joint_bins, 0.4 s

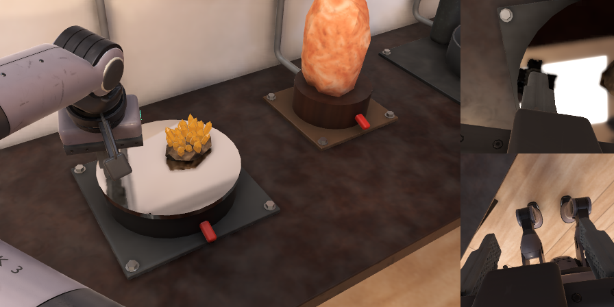R joints 108 -5 -74 69 -77 110 -101, 400 52 1041, 0 0 -100, 0 -100 0, 94. L joints -11 107 1 99 94 -64 40, 423 536 876, 26 13 -96, 45 -89 0, 0. Torso joints 271. Camera -45 253 1343, 74 18 -65, 25 -97 2

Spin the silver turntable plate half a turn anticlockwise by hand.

128 128 128 128 128 128 128 255 155 130 110 179 111 121 176 1 128
